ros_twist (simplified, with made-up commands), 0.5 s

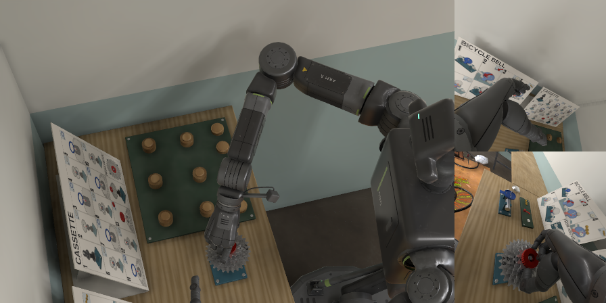R 433 -18 126, 0 -1 -100, 28 96 -1, 28, tips 16 17 107, 17 76 107, 6 43 71, -9 40 63, -21 39 57. L 553 217 415, 34 -88 -34, -80 -46 39, 96, tips 15 12 123, 21 -106 124, 4 -106 125, -13 -107 122, -28 -104 102. Base. Camera 468 662 1703, -2 -52 -85, -100 2 1

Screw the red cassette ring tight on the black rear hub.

right_twist: {linear: {x: -0.001, y: 0.001, z: 0.002}, angular: {x: 0.00, y: -0.01, z: 0.83}}
right_gripper: {position: 0.022}
right_thumb: {thumb_x: 0.002, thumb_y: 0.004, thumb_z: 0.000}
right_index: {index_x: 0.001, index_y: -0.005, index_z: 0.002}
right_middle: {middle_x: 0.000, middle_y: 0.000, middle_z: 0.003}
right_ring: {ring_x: -0.002, ring_y: 0.000, ring_z: 0.005}
right_little: {little_x: -0.001, little_y: 0.000, little_z: 0.004}
left_twist: {linear: {x: 0.000, y: 0.000, z: 0.000}, angular: {x: 0.00, y: 0.00, z: 0.00}}
left_gripper: {position: 0.096}
left_thumb: {thumb_x: 0.000, thumb_y: 0.000, thumb_z: 0.000}
left_index: {index_x: 0.000, index_y: 0.000, index_z: 0.000}
left_middle: {middle_x: 0.000, middle_y: 0.000, middle_z: 0.000}
left_ring: {ring_x: 0.000, ring_y: 0.000, ring_z: 0.000}
left_little: {little_x: 0.000, little_y: 0.000, little_z: 0.000}
cmd_vel: {linear: {x: 0.000, y: 0.000}, angular: {z: 0.000}}
